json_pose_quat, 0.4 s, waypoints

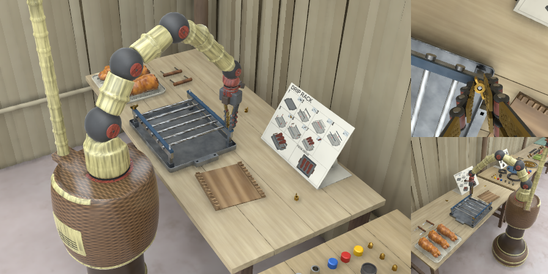R 678 -59 129, 0 0 -100, 9 -100 0, 15. Base. Camera -868 -1259 1462, 61 53 -58, 66 -75 0
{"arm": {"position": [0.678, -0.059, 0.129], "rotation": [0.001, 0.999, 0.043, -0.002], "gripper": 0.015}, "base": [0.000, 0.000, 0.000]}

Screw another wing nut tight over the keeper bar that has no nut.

{"arm": {"position": [0.678, -0.058, 0.130], "rotation": [0.004, 0.998, 0.059, 0.000], "gripper": 0.048}, "base": [0.000, -0.001, 0.000]}
